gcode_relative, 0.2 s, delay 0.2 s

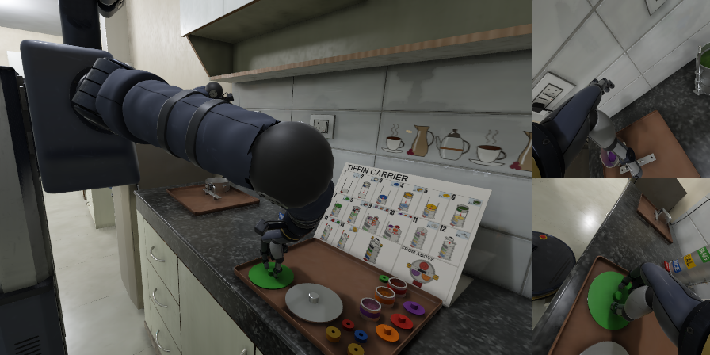R 392 -259 26, 0 0 -100, 14 99 0, 18, tips 15 24 125, 15 70 126, 7 44 74, -10 40 66, -22 39 60. L 631 280 317, 5 0 -100, -100 3 -5, 96, tips 15 36 106, 21 -129 107, 4 -131 108, -12 -130 105, -31 -124 85. Base. Camera -26 -742 426, 61 76 -23, 78 -62 4

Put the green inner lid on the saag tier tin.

T1 G91 G1 X0.2 Y0.0 Z-2.3 A0.0 B0.0 C0.0 S11.7
T1 M100 (thumb) -0.1 6.7 0.0
T1 M100 (index) -0.5 -5.9 -0.5
